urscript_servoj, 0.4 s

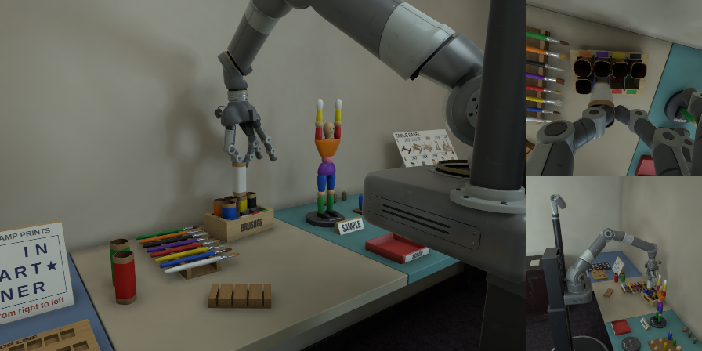R joints -41 47 -42 79 6 76 49, 687 141 227, 2 -9 -100, 29 -95 9, 0, tips 0 -11 175, 30 95 176, 0 8 178, -30 97 176. Torso joints 746. Base. Camera -312 593 403, 87 -45 -20, -46 -89 0
servoj([-0.7116, 0.8287, -0.7374, 1.3783, 0.1069, 1.3263, 0.8477])
rq_move(255)
set_thumb([0.000, -0.011, 0.175])
set_index([0.030, 0.095, 0.176])
set_middle([0.000, 0.008, 0.178])
set_ring([-0.030, 0.097, 0.176])
set_torso([0.746])
set_base([0.000, 0.000, 0.0000])

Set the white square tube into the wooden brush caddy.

servoj([-0.7160, 0.8550, -0.7240, 1.4123, 0.1528, 1.2433, 0.8711])
set_thumb([0.000, 0.001, 0.170])
set_index([0.030, 0.095, 0.175])
set_middle([0.000, -0.011, 0.168])
set_base([0.000, 0.000, 0.0003])
